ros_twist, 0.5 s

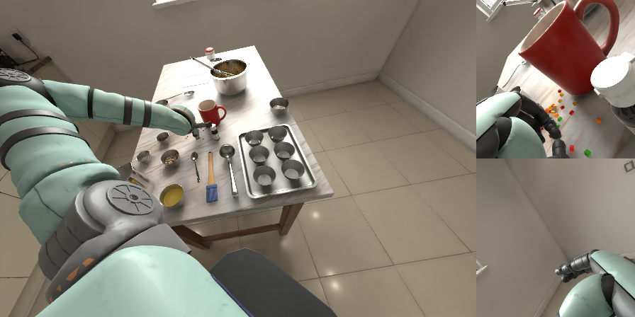R 495 54 1256, 50 83 -25, 84 -53 -8, 81, tips 13 -10 103, 18 89 104, 3 90 105. L 410 529 812, 3 5 -100, -57 -82 -6, 0, tips 14 -32 90, 16 -47 91, 5 -37 57. Head 38 43. Camera 174 53 1271, 40 45 -80, 60 -79 -14

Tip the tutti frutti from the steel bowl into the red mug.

right_twist: {linear: {x: 0.000, y: 0.000, z: 0.000}, angular: {x: 0.00, y: 0.00, z: 0.00}}
right_gripper: {position: 0.081}
right_thumb: {thumb_x: 0.000, thumb_y: 0.000, thumb_z: 0.000}
right_index: {index_x: 0.000, index_y: 0.000, index_z: 0.000}
right_middle: {middle_x: 0.000, middle_y: 0.000, middle_z: 0.000}
left_twist: {linear: {x: -0.002, y: -0.009, z: -0.004}, angular: {x: 0.00, y: 0.00, z: 0.00}}
left_gripper: {position: 0.003}
left_thumb: {thumb_x: 0.000, thumb_y: 0.004, thumb_z: 0.002}
left_index: {index_x: -0.002, index_y: -0.006, index_z: 0.000}
left_middle: {middle_x: 0.000, middle_y: 0.000, middle_z: 0.007}
head: {pan: 0.00, tilt: 0.00}
